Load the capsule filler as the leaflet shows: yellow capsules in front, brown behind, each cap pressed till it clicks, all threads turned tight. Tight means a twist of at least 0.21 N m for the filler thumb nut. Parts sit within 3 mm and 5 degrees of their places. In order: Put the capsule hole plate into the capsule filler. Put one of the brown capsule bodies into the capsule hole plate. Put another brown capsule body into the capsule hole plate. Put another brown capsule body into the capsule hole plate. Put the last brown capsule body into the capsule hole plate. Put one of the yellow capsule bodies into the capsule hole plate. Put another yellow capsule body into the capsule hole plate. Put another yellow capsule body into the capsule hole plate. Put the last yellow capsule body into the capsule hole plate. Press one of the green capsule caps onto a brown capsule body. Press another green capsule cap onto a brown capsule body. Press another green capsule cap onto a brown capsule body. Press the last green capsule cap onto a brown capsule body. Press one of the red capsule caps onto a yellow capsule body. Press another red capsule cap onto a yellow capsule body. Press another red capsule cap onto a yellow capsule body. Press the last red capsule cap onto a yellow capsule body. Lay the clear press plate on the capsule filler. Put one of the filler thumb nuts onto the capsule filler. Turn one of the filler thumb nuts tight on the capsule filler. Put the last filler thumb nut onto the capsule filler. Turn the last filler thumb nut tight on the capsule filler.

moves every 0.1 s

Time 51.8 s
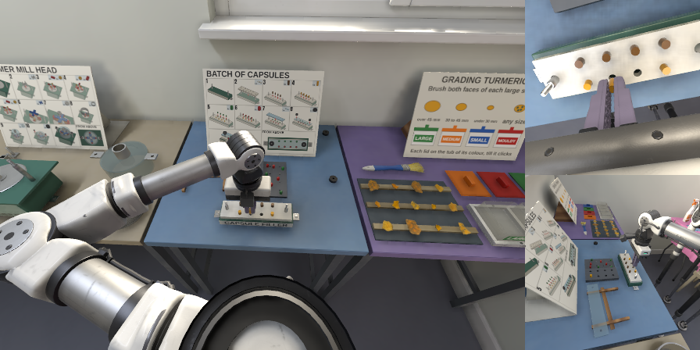C548 R491634333501600500600499496006e417575282

R500502500
hold
hold
R500503501
R500507501
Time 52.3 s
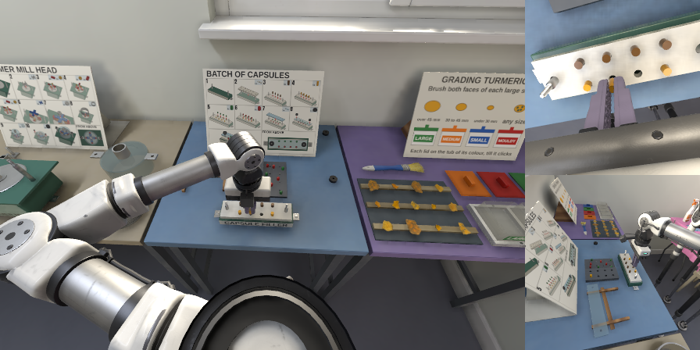C548 R491634334501600500600499496006e417576282

R500509500
R500509500
hold
hold
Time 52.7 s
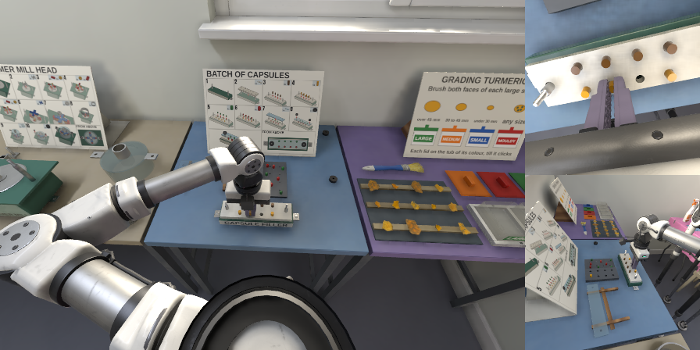C548 R491637334501600500600499496006e417577282

R500501500
hold
R500501500500500500509
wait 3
R500498500
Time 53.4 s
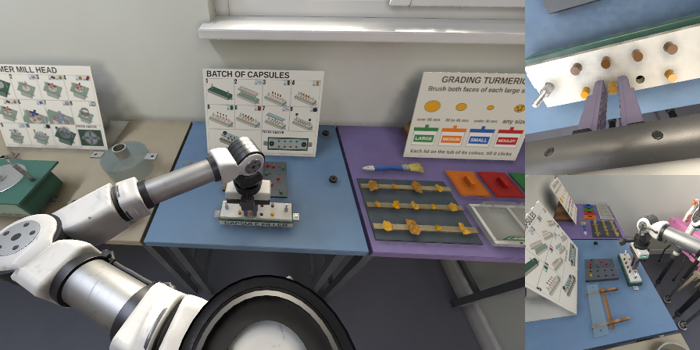C548 R491638334501600500600499496015e417577282

R500490500
R500482503
R499477517
R498477534
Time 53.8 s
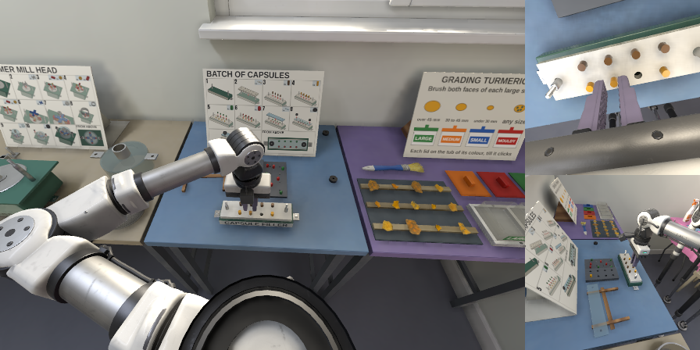C548 R491631337501600500600499496015e418574284

R497485546e513495527
R496494553
R496499555
R496500556
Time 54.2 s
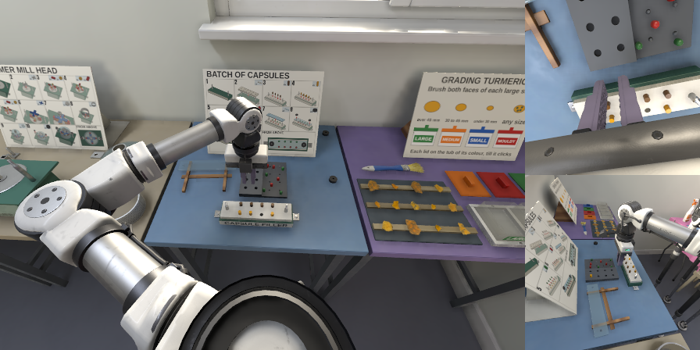C548 R489627358501600500600499496015e424572296

R496500556
R496502555
R496509551
R496517544
